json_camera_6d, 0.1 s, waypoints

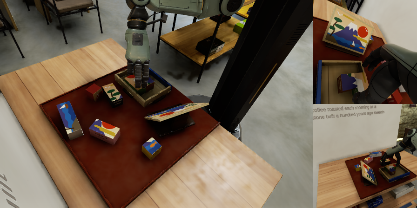R -58 -108 752, -10 66 75, 6 75 -65, 75, tips 19 10 148, 30 103 150, 8 103 150, -13 49 77. Base. Camera 591, 10 -65 -75
{"arm": {"position": [-0.058, -0.108, 0.752], "rotation": [0.993, 0.020, 0.118, 0.063, 0.755, -0.653], "gripper": 0.075, "thumb": [0.019, 0.010, 0.148], "index": [0.030, 0.103, 0.150], "middle": [0.008, 0.103, 0.150], "ring": [-0.013, 0.049, 0.077]}, "base": [0.000, 0.000, 0.000]}

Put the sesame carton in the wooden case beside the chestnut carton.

{"arm": {"position": [-0.080, -0.099, 0.742], "rotation": [0.859, 0.440, -0.261, -0.500, 0.611, -0.614], "gripper": 0.093, "thumb": [0.019, 0.000, 0.148], "index": [0.030, 0.112, 0.150], "middle": [0.008, 0.112, 0.150], "ring": [-0.013, 0.048, 0.080]}, "base": [0.000, 0.000, 0.000]}
